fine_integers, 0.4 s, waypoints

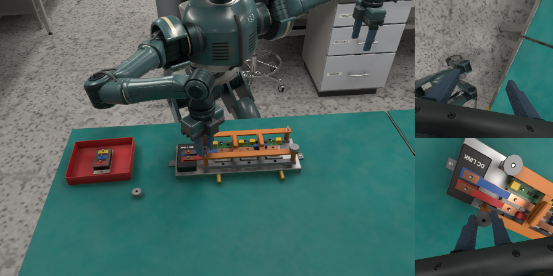R 443 -302 102, 1 0 -100, -22 98 0, 24. L 362 339 207, 0 -3 -100, 92 -38 1, 80. Base. Camera 1084 -616 780, -66 34 -67, 49 87 -4
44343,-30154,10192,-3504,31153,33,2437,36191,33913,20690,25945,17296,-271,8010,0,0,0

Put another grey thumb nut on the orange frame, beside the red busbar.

44328,-30149,9499,-5074,30949,47,1456,36172,33916,20702,25946,17297,-269,8010,-4,-11,3
